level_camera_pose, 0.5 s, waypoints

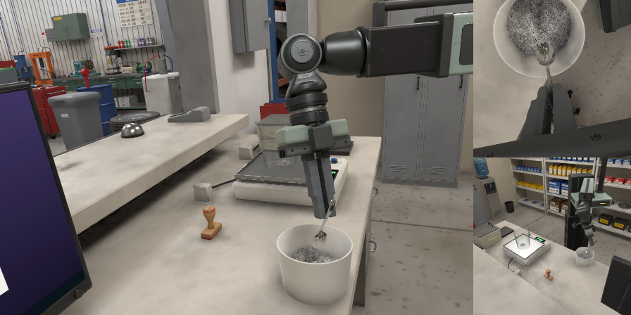R 121 276 539, 8 94 -32, 98 -1 22, 6. Camera 450, -3 30 95, 100 9 0
R530569385508594468598499522006

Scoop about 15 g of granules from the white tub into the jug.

R530583385508594467598499522000
